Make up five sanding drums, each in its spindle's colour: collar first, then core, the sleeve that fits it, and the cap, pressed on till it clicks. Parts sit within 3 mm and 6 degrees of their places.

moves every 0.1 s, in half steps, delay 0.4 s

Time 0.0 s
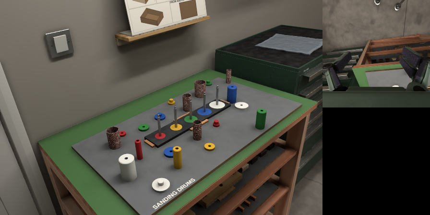C529 R644613449500600500416500446120e722571407

hold
B504500502
B515501506
B530502511
B543503516
B553503520
B560504522
B561504523
B558504522
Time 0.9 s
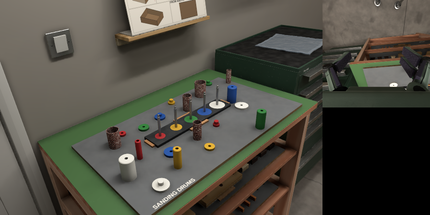C529 R636613455500600500417500444120e717571412

B551503520
B540503515
B528502511
B513501505
hold
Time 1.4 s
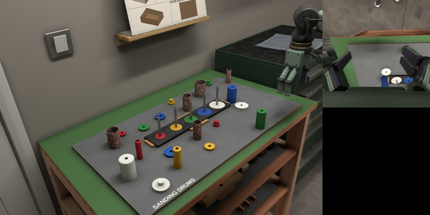C529 R604613477500600500423500437120e686571444

hold
hold
hold
hold
hold
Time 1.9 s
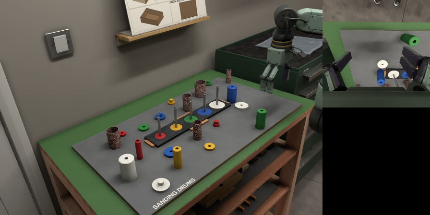C529 R597613481500600500424500435120e679571450

R496488500500502500460
R486476498500504500460
R455472492500514500460
R421476488500524500460e443476557
R399486486500532500460e423494585
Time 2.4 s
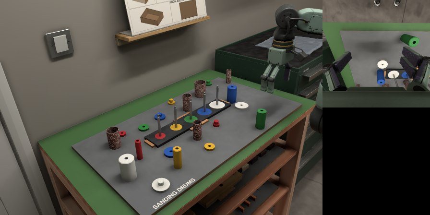C529 R597613481500600500424500435120e680571449

R393496487500534500460e415502588
R389500484500534500460e408490575
R387502482500536502461e402476558
R387502482500536502500e398486556
R389504484500536502500e394502558
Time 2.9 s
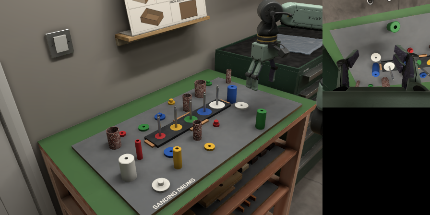C529 R580608479500600500413500451086e669566460

R389504484502534502500e389510553
R389504484502536502500e383516546
R391504485500534500500e390504529
R389504484500536502500e387504520
R389504484502536502500e387508514
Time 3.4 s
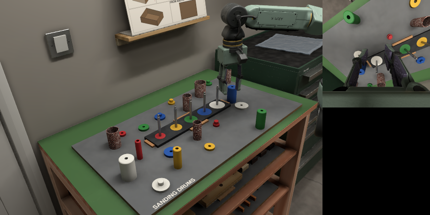C529 R547608474501600500401501484042e636564480

R391504485502534502500
R387504484500536502500
R389504484500536502500
R391502487502534502500e391516485
R389502486502534502500e390524480
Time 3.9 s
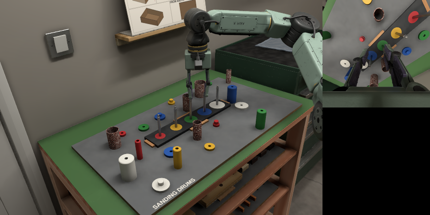C529 R521609470501600500401501513042e611565485

R389506486500536502500
R391504487502536502500
R391506487502534502500
R389508486502534502500
R391520487502534502500
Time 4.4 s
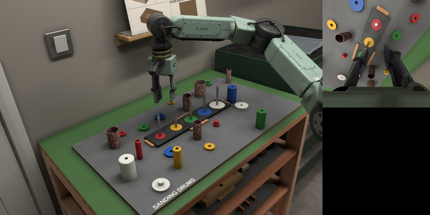C529 R489610466501600499412501547042e576567479

R401534488502532502500
R426558493502524502500
R452580496502516502500
R478580501
R493568505
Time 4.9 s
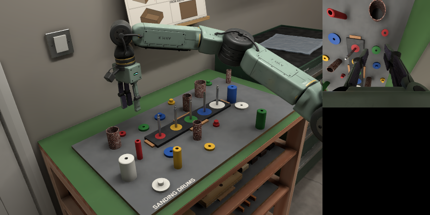C529 R463613462501600500428501569042e553570466

R500544504500500502500
R502528502
R500514500
R500504500
hold
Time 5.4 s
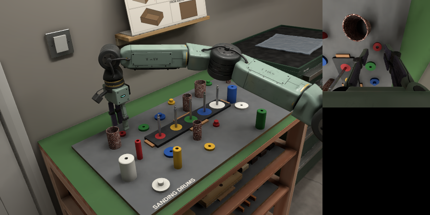C529 R454631461500600500435500576042e544580462

hold
hold
R496514501
R492526501500500500480
R494526501
R498516500
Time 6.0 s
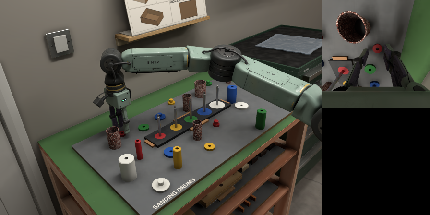C529 R454633461500600500435500576042e544581462

hold
hold
hold
hold
hold
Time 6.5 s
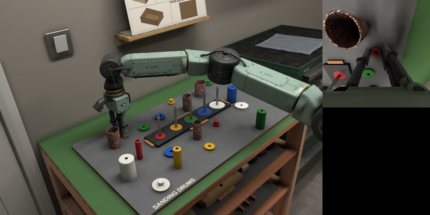C529 R453638461500600500435500576027e543583462

R500486500
R502470498
R517446494
R535428490
R554422486
R571428482
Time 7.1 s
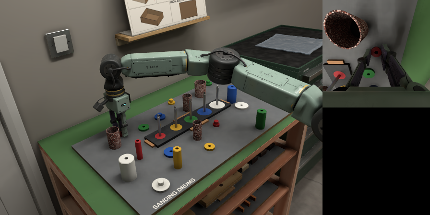C529 R453636461500600500435500576027e544582462

R581436480
R585442478
R588452477
R583462478
R569484482e551492526
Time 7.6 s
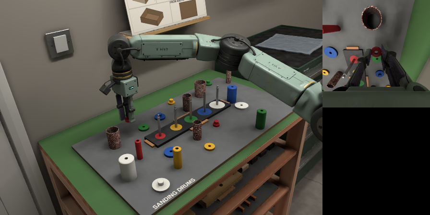C529 R464620458499600501435499576027e553572467

R548504488e529518526
R525518493e512526520
R508520499
R500512500
hold
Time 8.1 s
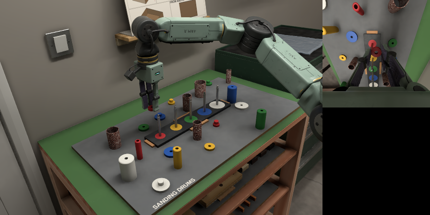C529 R485608452499600501435499576027e571564475

hold
R500500500
hold
R500504500
R500508500
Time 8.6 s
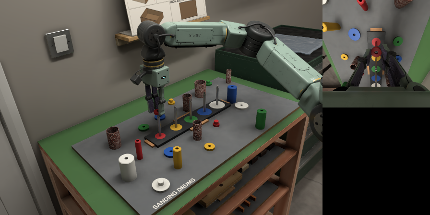C529 R488612451500600500435500576027e573568478

R502512500
R502514500
R500516500
R500518500
R500530500
R500542500
R500554500
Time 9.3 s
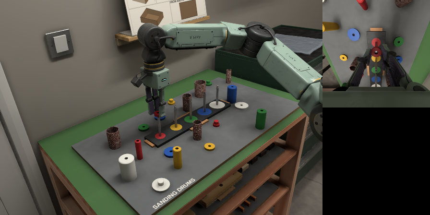C529 R488614451500600500435500576027e573569479

R500560500
R500560500
R500550500
R500536500
R500522500
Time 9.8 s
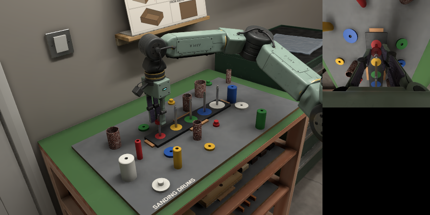C529 R488623451500600500435500576027e573573480

R500510500
R500504500
hold
hold
R500502500500500500513
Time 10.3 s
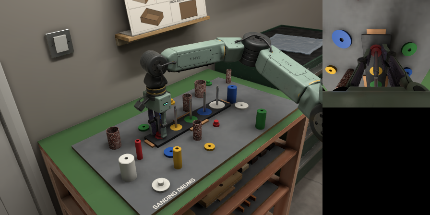C529 R488635452500600500435500576027e573578482

R500500500
hold
hold
hold
hold
hold
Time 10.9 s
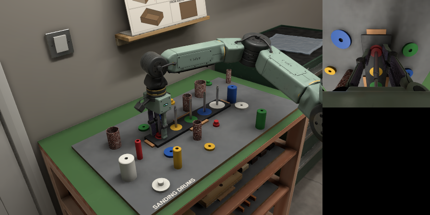C529 R488635452500600500435500576035e573578482

hold
R500488500
R500472500
R500444500
R500422500
R502404498
R511406495500496500509
R538430483500484500500
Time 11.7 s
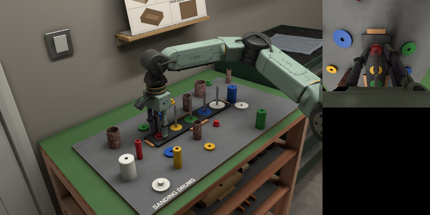C529 R488632452500600500435500576040e573577482

R568462470500472498500
R585490464500466498500
R587506462500464500500
R589516461498462500500
R589522461498462498500
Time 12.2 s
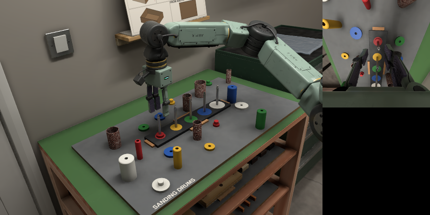C529 R492611450499600500432500573047e576567479

R587532462500464498500
R585546464500466498500
R564562474498474498500
R540574483498484498500
R519574490498492498500
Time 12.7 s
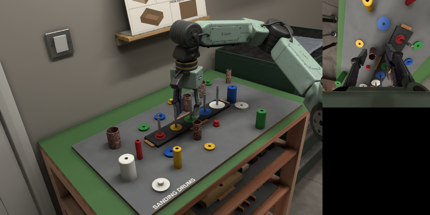C529 R514612440499600500412499547049e591569485

R508560497
R500540500
R500524500
R500512498
hold
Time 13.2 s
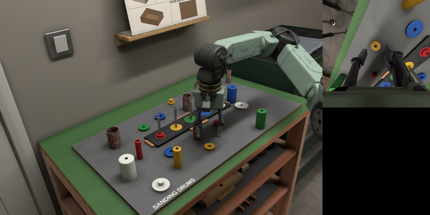C529 R529627434500600500404500529049e599578489

hold
hold
R500512500
R502524500500500500480
R502522500
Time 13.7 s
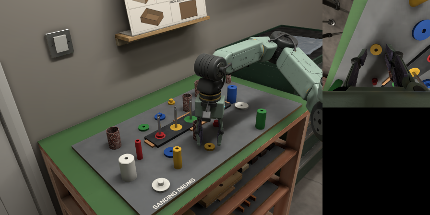C529 R529634434500600500404500529049e599581490

R500514500
R500506500
hold
hold
hold
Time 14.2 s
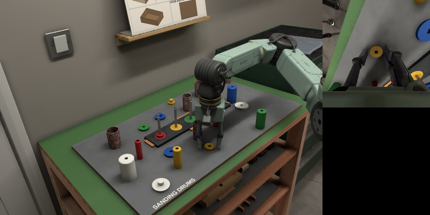C529 R529637434500600500404500529042e599582491

hold
R500486500
R500468500
R500440502
R495416505500504500500
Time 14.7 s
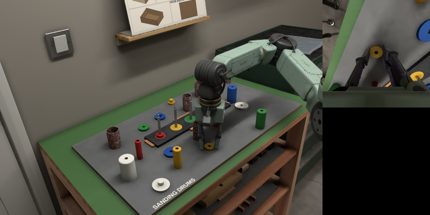C529 R529638434500600500404500529033e599583491

R479408522500512500500
R465416540500522500500
R451434556500532498500
R444452566500536500500
R439466569502538500500
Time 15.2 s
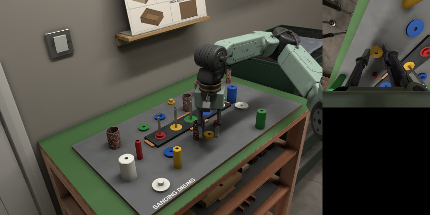C529 R527621436500600500405500532033e599575489

R441474569502538500500
R443482568502536500500
R446490564502534502500
R455506553502528502500
R467520536502520502500
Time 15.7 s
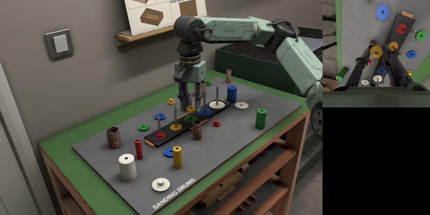C529 R515609450501600500418501558033e596569486

R484526518502510500500
R495522507
R500512500
hold
hold
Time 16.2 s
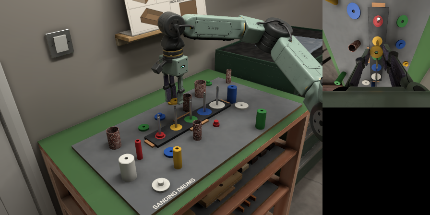C529 R503609464500600500435500576033e589568484

R500504500
R500508500
R500512500
R500514500
R500516500
R500518500
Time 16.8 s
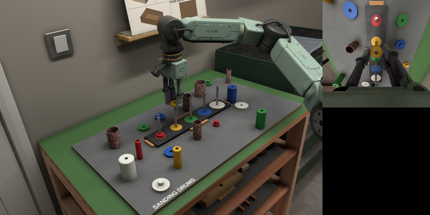C529 R503612464500600500435500576033e589569484

R500528500
R500542500
R500556500
R500562500
R500560500
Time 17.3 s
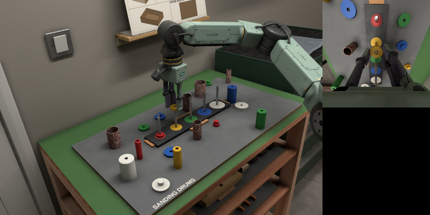C529 R503616464500600500435500576033e589571485

R500550500
R500534500
R500522500
R500510500
hold
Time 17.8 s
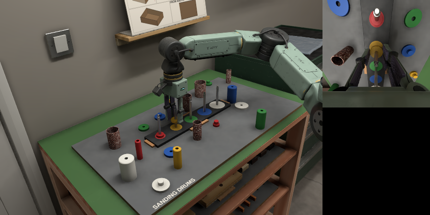C529 R503630464501600500435500576033e589577487

hold
R500500500500500500513
hold
hold
hold
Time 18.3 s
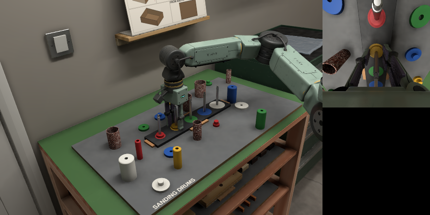C529 R503635464500600500435500576033e590579488

hold
hold
hold
hold
R500486500
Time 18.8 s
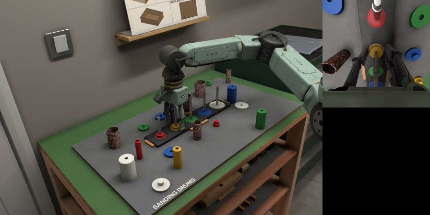C529 R503635464500600500435500576046e590579488

R500468500
R500440500
R498418500500500500509
R488404503
R473410505
R440446509
R409486515
R397524518
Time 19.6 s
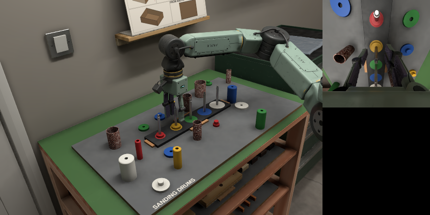C529 R503623464500600500435500576046e590574486

R405546517
R420564514
R440576511
R465576508
R485566504
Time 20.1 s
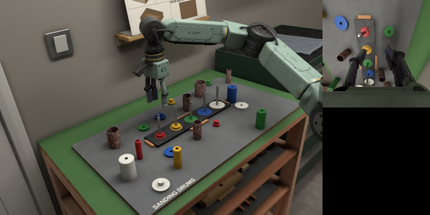C529 R486613467501600500435501576055e573570479

R496548501
R500530500
R500514500
hold
hold
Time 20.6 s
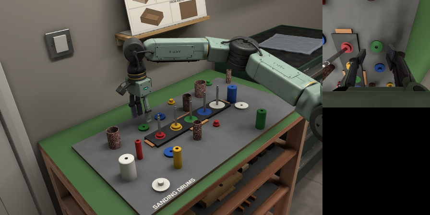C529 R473631469501600500435501576055e562580477

R500514500
R500524498500500500480
R502524498
R500514500
R500506500
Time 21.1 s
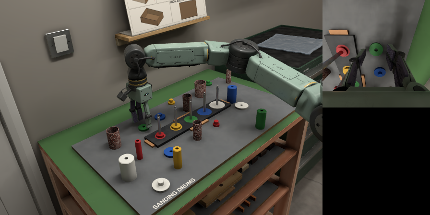C529 R473634469500600500435500576055e562581477

R500502500
hold
hold
hold
hold
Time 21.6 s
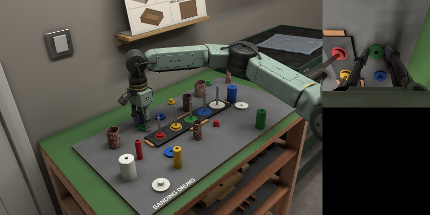C529 R473638469500600500435500576040e562583478

R500488500
R500468500
R502438500
R508414501
R530410504
R557416509
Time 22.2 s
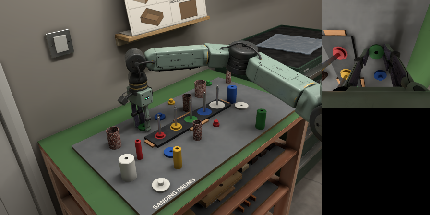C529 R473636469500600500435500576039e562583478

R583434514
R597448516
R601464516
R605472517
R605480517
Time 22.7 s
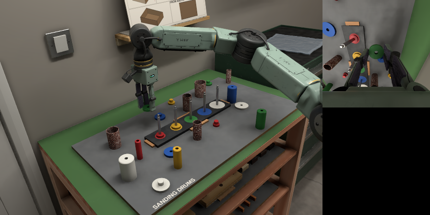C529 R481615470500600501435499576039e567573478

R597488516
R577506513
R553520509
R528526503
R510522501
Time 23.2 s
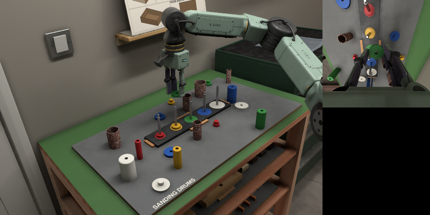C529 R508607475500600501435499576039e593567485

R500514500
hold
R500500500
hold
hold
